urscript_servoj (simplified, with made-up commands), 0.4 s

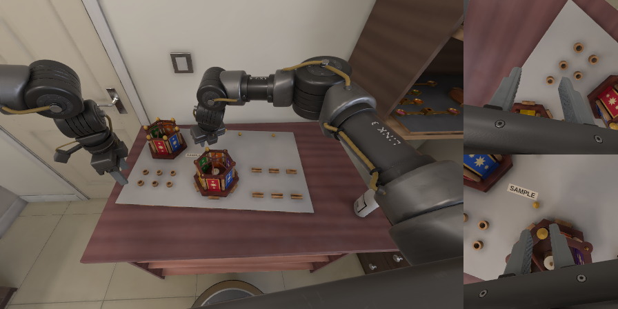R joints 93 2 -101 76 -67 -14 -36, 634 12 169, 38 13 -92, 34 -94 0, 24. L joints 111 36 -117 111 -71 11 83, 498 271 205, 0 0 -100, 98 19 0, 50. Torso joints 831. Base. Camera 127 -12 662, 65 -10 -75, -15 -99 0
right: servoj([1.6264, 0.0351, -1.7550, 1.3329, -1.1680, -0.2419, -0.6341])
right: rq_move(199)
left: servoj([1.9444, 0.6319, -2.0465, 1.9317, -1.2347, 0.1989, 1.4497])
left: rq_move(139)
set_torso([0.831])
set_base([0.000, 0.000, 0.0000])

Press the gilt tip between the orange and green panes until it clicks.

right: servoj([1.6672, -0.1470, -1.8639, 0.9108, -1.2775, 0.1690, -0.8253])
left: servoj([1.9445, 0.6330, -2.0464, 1.9337, -1.2346, 0.1979, 1.4505])
set_base([0.000, 0.000, 0.0001])
